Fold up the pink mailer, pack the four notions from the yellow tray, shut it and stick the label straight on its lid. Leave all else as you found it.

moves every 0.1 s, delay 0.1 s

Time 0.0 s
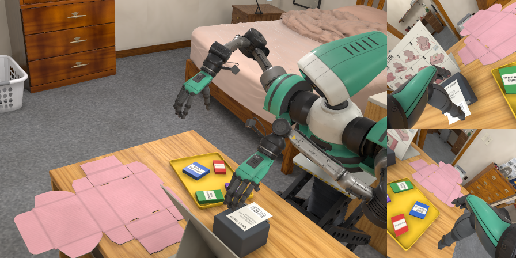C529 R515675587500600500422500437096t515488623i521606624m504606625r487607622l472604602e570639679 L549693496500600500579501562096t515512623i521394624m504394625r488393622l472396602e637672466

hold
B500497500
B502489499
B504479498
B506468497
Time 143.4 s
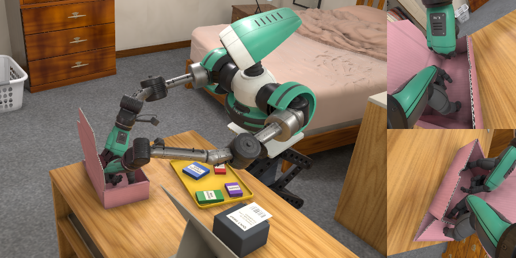C529 R444717566453583529510538408017t514518625i516556626m506544574r490540566l479539560e472686653 L457721535501600502579500439037t514490624i515420625m506457573r490460565l479460558e552684540

Rt501511499i501493497m500500498r500501498l500500498
Rt502514498i501493497m500500497r500500497
Rt502515498i501494498m500500497r500500497l500500497
Rm500500497r500500497
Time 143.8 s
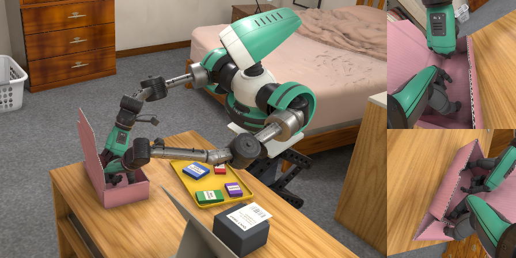C529 R444717566453583529510538408012t514520625i517550625m506544572r490540564l479539558e472686653 L457721535501600502579500439037t514490624i515420625m506457573r490460565l479460558e552684540

Rl500501498
Rr500501499
hold
hold
Rl501499501
Rm500500501
Rt503514498r500500501
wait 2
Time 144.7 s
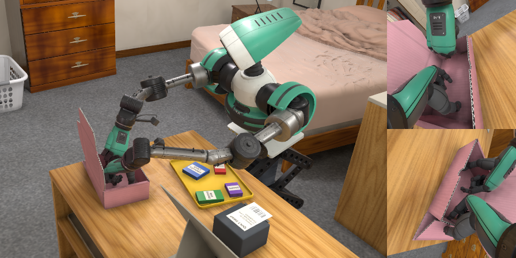C529 R444717566453583529510538408011t514521625i517550625m506544570r490541562l479539557e472686653 L457721535501600502579500439037t514490624i515420625m506457573r490460565l479460558e552684540

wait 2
Rt502510498i500496499
Rt501503500i500499500
Rt500499500i500501500
Rt500499500
Rt502512498i501495498m500500504r500499503l500500503
Rt503517498i501493498m500500502r500500502l500500502
Rt503517498r499500501l500500501
Ri501493498m500500498r499500499l500500499
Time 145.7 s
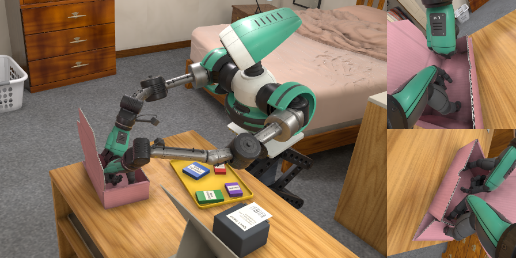C529 R444717566453583529510538408011t513521625i517549625m506544573r491540564l479539559e472686653 L457721535501600502579500439037t514490624i515420625m506457573r490460565l479460558e552684540

Ri501492497l500500498
Ri501491497r500500499
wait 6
R498503499t502507499i501496499
R497502499t501500500i500501500
R497501499t500499500
R497500500500500499500
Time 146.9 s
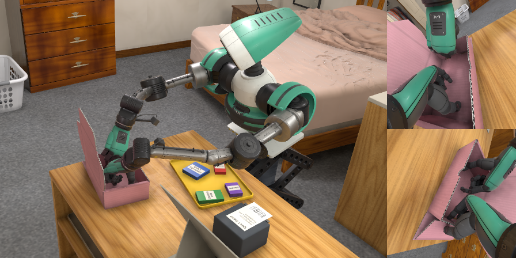C529 R444716566453583529510538408012t513520625i517550625m506544571r490540563l478539557e472686654 L457721535501600502579500439037t514490624i515420625m506457573r490460565l479460558e552684540

R495493502496501494500
R493486503492501489500t500502500
R492483504490501486500t501496499i499508501
R492482504490501486500t501493499i497522500m500500502r500500501l500500501
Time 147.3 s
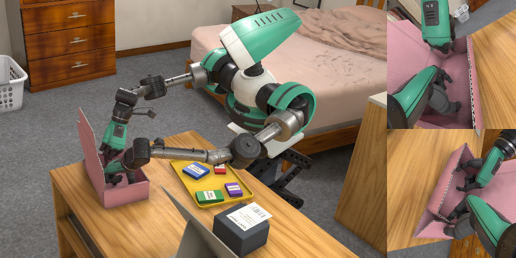C529 R443712567461589523512530405012t513519625i517547624m506544571r490540563l478539557e471686656 L457721535501600502579500439037t514490624i515420625m506457573r490460565l479460558e552684539

R491479508491499486500t502489498i497527500r500500502l500500502
R489477513492497485500t502503499i499508499m500500502
R487477518492497484500t501503500i500504500m500500502r500500502
R485480522493496484500t500500501i500504500l501500501e494494516
